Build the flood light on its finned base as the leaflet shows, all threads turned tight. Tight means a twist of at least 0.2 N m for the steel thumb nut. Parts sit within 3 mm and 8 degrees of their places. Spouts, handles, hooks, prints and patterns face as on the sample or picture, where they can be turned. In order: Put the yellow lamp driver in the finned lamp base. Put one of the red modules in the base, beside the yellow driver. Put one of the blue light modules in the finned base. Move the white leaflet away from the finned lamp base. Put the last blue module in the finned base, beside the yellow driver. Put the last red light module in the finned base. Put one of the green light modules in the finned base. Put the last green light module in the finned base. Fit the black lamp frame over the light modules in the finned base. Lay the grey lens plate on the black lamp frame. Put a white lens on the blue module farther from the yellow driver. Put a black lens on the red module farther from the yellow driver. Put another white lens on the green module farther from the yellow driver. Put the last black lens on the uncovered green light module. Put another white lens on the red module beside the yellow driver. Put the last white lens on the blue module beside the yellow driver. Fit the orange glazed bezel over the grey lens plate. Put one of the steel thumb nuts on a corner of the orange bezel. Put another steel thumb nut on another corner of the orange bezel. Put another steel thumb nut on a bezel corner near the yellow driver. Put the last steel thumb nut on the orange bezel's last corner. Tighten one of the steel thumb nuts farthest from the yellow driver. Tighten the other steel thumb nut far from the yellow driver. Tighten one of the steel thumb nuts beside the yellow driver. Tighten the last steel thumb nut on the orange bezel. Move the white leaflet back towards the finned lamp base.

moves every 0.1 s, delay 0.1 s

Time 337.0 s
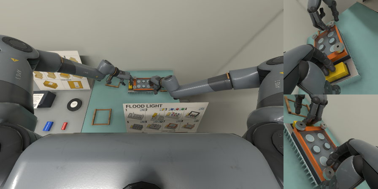C562 R520651346497600504451495587035t517521624i526572624m506572625r487540567e602553296 L470655355502600500402502481031t517477624i526430625m506429625r487460566e406546305 E500562

R499501504498500499500
R496499507496500498500e488489512 Li500496500m500501500
R491498508496500498500
R485500504
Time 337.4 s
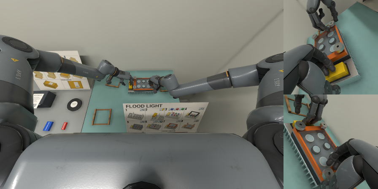C562 R519650347499600502451498587035t517521624i526572624m506572625r487540567e600551299 L470656355502600500402502481031t517477624i526429625m506429625r487460566e405546305 E500562

R483501504499500499500t501503499 L497511499
R484500510t501506499
R489500516
R497501520t499506499
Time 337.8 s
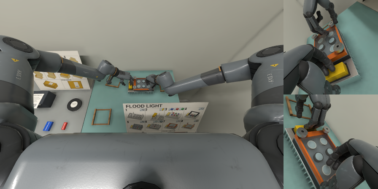C562 R513650349500600499451501587037t518518624i526572624m506572625r487540567e595550303 L470656356502600500402502481031t517477624i526429624m506429624r487460566e406546305 E500562

R506501519 L497512499i500496502
R514501515
R518502509 Lm500502501
R518503501t497499500e509496494 L497512499
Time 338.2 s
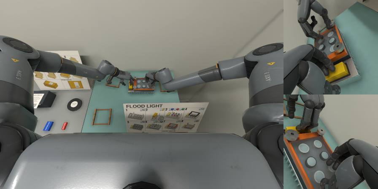C562 R515650355500600500452500588030t518525623i526572624m506572625r487540567e594550304 L471656355502600500402502481031t517477624i526429625m506429625r487460566e406546305 E500562

R516502493t497496501 L497512500
R510502487t498494501 Lm500501500
R502503484t499493501
R494502485t501493501
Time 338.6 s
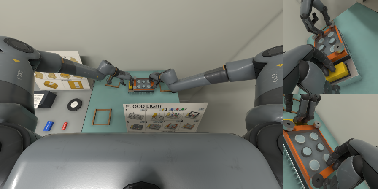C562 R521650353500600500452500588029t514526623i526572624m506572625r487540567e598549301 L470656356502600500402502481030t517477624i526430625m506430625r487460566e406547305 E500562

R486502488t503494501 L496511499
R481502494t504497501 Li501494501
R481501503t504500501
R484500510t503503500 Lm500499500
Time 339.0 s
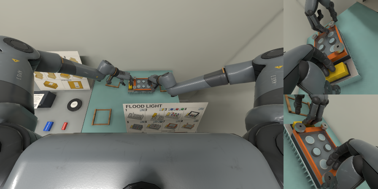C562 R517651348500600500451500587039t515517624i526572624m506572625r487540567e597551301 L470656356502600500402502481030t517477624i526430625m506430625r487460566e406547305 E500562

R490500516t502504500
R498501519t500505499
R506502518t499505499e498496502
R513502515e501496500
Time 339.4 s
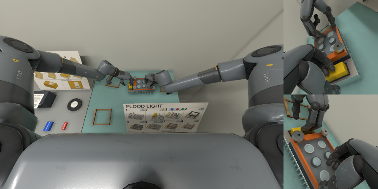C562 R512651353500600500451500587036t520519624i526572624m506572625r487540567e593551304 L470656355502600500402502481031t517477624i526428625m506429625r487460566e406547305 E500562

R518502509t495502500e508496495
R520502500t495499500e512497492 L499511500i500497501
R518503492 Li500498501
R512503486t496494501
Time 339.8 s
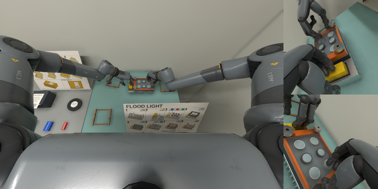C562 R518650356500600500452500588028t518528623i526572624m506572625r487540567e596549303 L470656355502600500402502481031t517477624i526428625m506430624r487460566e406546305 E500562

R504503483t498492501
R495503483t500490501
R492503485501500501500t503492501
R496503488503500502500t504496501 Lm500499500
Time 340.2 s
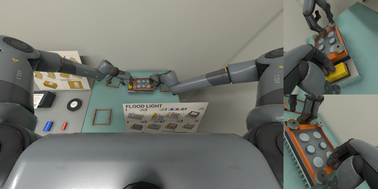C562 R520650350500600500452500588034t512521623i526572624m506572625r487540567e599550300 L470656355502600500402502481030t517477624i526431625m506430624r487460566e406546305 E500562

R502502493504500502500t503500500 L497511499i500495501
R503502497t501503500
hold
hold
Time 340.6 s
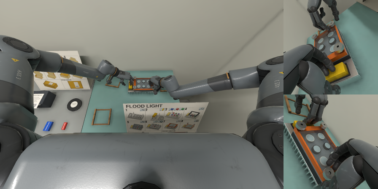C562 R520651346498600505452495587037t516519624i526572624m506572625r487540567e602553296 L470656355502600500402502481031t517477624i526430624m506429624r487460566e406546305 E500562

hold
hold
R500501502499478500500t500501500 Li500495501
R500500503499456500500m500499500
